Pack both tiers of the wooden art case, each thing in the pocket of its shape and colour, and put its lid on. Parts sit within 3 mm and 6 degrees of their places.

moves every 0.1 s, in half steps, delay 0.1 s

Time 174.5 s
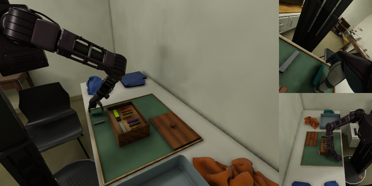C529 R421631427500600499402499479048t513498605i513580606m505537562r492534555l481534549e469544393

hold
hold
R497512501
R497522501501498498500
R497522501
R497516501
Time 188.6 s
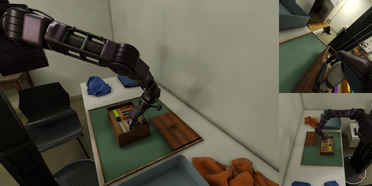C529 R490622381500600500410500456041t512502605i513573606m505538553r492535548l482534543e483528360

R498498499t501510501i501490500r500501500l500501500
Rt500503500i500497500l500501500
Rt500499500i500501500r500499500l500499500
Rt500497500i500503500r500499500l500499500
Rt500495500i500505500
Rt500494500i500509500m500499504r500500503l500500502
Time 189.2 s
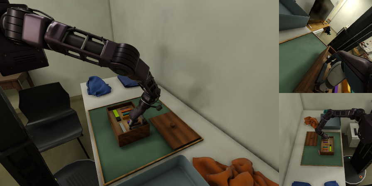C529 R490621380500600500410500456045t512499605i513576606m505538553r492534548l482534543e483528360

Rt500497500i500507500m500499506r500499503l500499503
R497498501m500499506r499501504l501499505
R497490501m500500505r500500504
R497478501m500500504l501500503
R498458499r500499503
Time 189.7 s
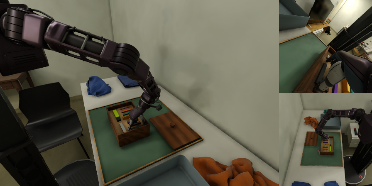C529 R490620381500600500410500456052t512495605i513584605m505536560r492534553l482533548e483527358

R497438501r500500502l500500502
R497422501l500500501
R497416501e507448465
R500416500e506446471
R498426499e504446479
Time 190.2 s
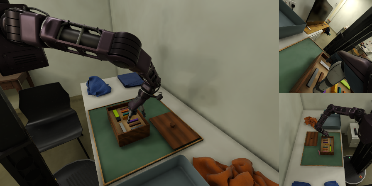C529 R490603381501600500410501456052t512495605i513584606m505536562r492534555l482533550e485515350

R497444501e502458488
R497462501e501470494
R497482501e503486504
Re501494503
hold
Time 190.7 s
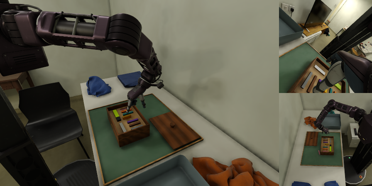C529 R490593380500600500410500456052t512495605i513584606m505536562r492534555l482533550e486508348

hold
hold
B499499503
B496495513
B493488528
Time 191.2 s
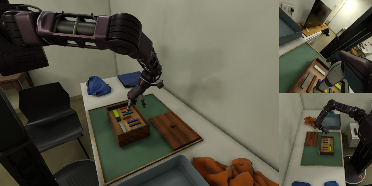C529 R490593381500600500411500455052t512495605i513584606m505536562r492534555l482533550e486508349

B489481544
B485476556
B482472567
B481468574
B482467575
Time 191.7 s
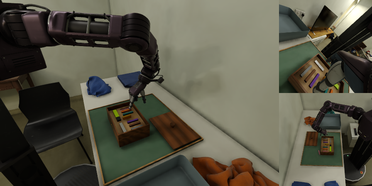C529 R491593392500600500422500438052t512495605i513584606m505536562r492534555l482533550e494508360

B482469572
B483472567
B485475558
B489480546
B492487531
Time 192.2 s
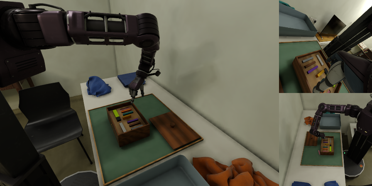C529 R491593404500600500437500423052t512495605i513584606m505536562r492534555l482533550e500508372

B496494515
hold
hold
hold
hold
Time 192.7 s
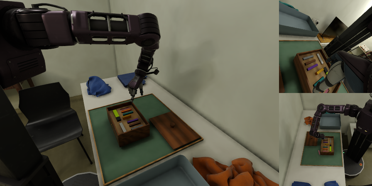C529 R490593407500600500440500420052t512495605i513584606m505536562r492534555l482533550e501508376

hold
hold
hold
hold
R498506499e500508500
R498522499e500524500
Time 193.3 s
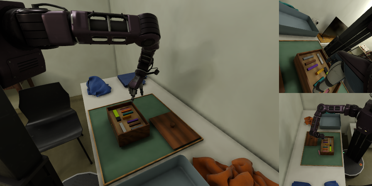C529 R491593406500600500440500420052t512495605i513584606m505536562r492534555l482533550e501509376

R498536499e500538500
R498538499e501540498
R498530499e501532498
hold
hold
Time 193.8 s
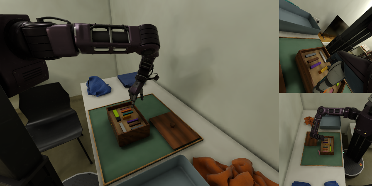C529 R491601406500600500440500420052t512495605i513584606m505536562r492534555l482533550e501516376

hold
hold
hold
R498500504500504500500t500497499i500503499
R497500505498510499500
R497498510497520496500
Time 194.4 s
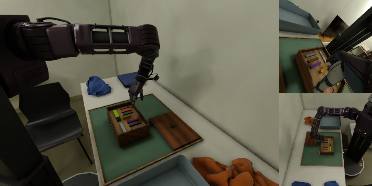C529 R491601407500600500439500421054t512494604i513585605m505536562r492534555l482533550e501516376

R495498513497530496500
R495498518497536496500
R497500519497538496500
R496500521496540495500
R496500521495542497500
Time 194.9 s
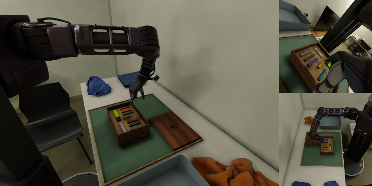C529 R490601411503600496419500441056t512492604i513585605m505536562r492534555l482533550e501518377

R496498521495540497500
R495498518495540497500
R495498518495540497500e499496502
R496500521496540498500
R498500521496540500500
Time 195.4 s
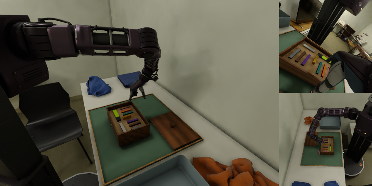C529 R490601415503599490404500473056t512492604i513585605m505536562r492534555l482533550e501518378

R496500521494540499500
R496498521494540499500
R497498519494540499500
R497500519496542500500
R497500519495540502500e502514483
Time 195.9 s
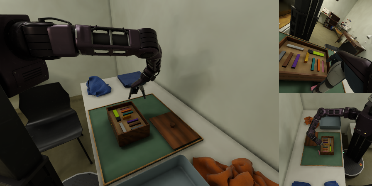C529 R489601421499599484400500509056t512492604i513585605m505536562r492534555l482533550e501519377

R497498519495540502500e503516481
R499498520495540502500
R497498519495540502500
R497500519496542503500
R497500519496540503500
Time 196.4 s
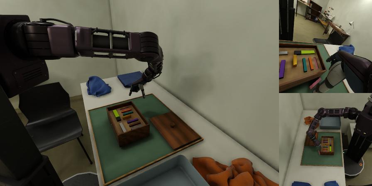C529 R489601425492598481408500540056t512492604i513585605m505536562r492534555l482533550e501521374

R497504519496540503500
R498522517496538503500
R498544517496536503500e495534502
R498572512496526503500e485558510
R498590508499516502500e477576513
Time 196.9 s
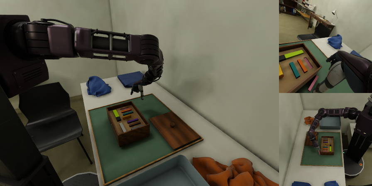C529 R488607431482597482429500570056t512492604i513585605m505536562r492534555l482533550e500528373

R496600503500508500500e468586517
R497596501e462586521
R496576498e464570517
R496550498e472550510
R496522498
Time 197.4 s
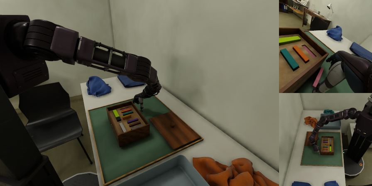C529 R488628431480596482433500574056t512492604i513585605m505536562r492534555l482533550e494544377

R498506499
hold
hold
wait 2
R497510501500502500500t500507501i500496500
R497520501i500496500
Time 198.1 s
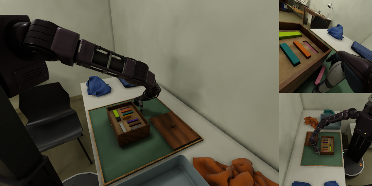C529 R488632431481597482433500574054t512494604i513584606m505536562r492534555l482533550e491548378

R496522500503502499500t500506500i500497500
R496514498t500504500i500501499
Rt500504500i500503499
R498502499t500505500i500503498
Ri500508498
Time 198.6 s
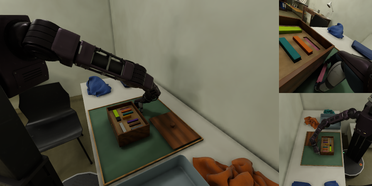C529 R488635431481597484434499575043t512502605i513578607m505536562r492534555l482533550e489551379

Rt500502500i500505499
Rt500505501i500497501m500500499r500500499l500500499
Rt500512500i500489501m500500497r500500497l500500498
Rt500513500i500488502
Rm500500497l501500498
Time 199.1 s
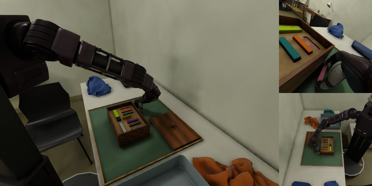C529 R488635431481597484434499575039t512506605i513578607m505536560r492534554l482533549e489551379

Rt501511499i500490501m500500497r500500498l501500498
Rr500500498
Rm500500497r500500498l500500498
Rr500500498l500500498
Rt501512500i501488501m500500498r500500498
Rm500500498r500500498l500500498
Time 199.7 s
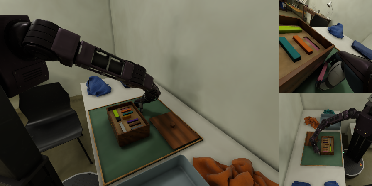C529 R488635431481597484434499575038t513507605i512579607m505537556r492534550l483533545e489551379

R498496499
R498484499
R498466499t500513499m500501499r499501499l500501499
R498438499
R498412499
R496396498500498500500
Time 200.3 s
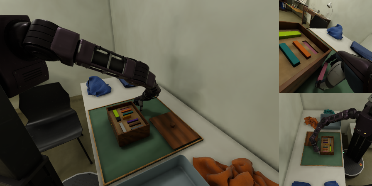C529 R488629431481597484434500575039t513507605i513578607m505537553r492534548l482534543e493546376

R495392497499494502500r500501499l500501500
R490392497499486502500
R486396497499478502500
R481416497497468501500
R479440493497462501500e502476513
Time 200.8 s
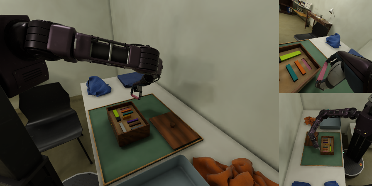C529 R487603431483597482427500569039t512507605i513579606m505538553r491535547l482535543e501530367

R476468494500458500500e499488524
R476486494500458500500
R476496494499458502500
R477498492499460502500
R476500494500460500500
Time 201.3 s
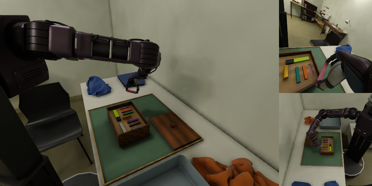C529 R482594429490597477408500540039t512507605i513579606m505538553r491535547l482535543e501528372

R474500493498458499500e490494531
R477498492498458499500e491486538
R477500492500458500500e491478538
R477508492500460500500e489482537
R475520491500460500500e486488544
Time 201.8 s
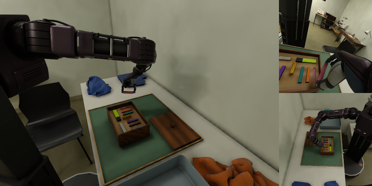C529 R476595427500597474400500501039t512507605i513579606m505538553r491535547l482535543e498525382

R475546491498460499500e478504551
R475572491498460499500e469518556
R477588492500462500500e461532557
R480592494501464498500e458544550
R485574494501474498500e464542533
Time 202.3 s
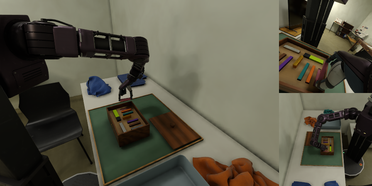C529 R471611425508596475406500467039t512507605i513579606m505538553r491535547l482535543e490531396

R489548494501484498500
R493520496502492501500
hold
hold
hold
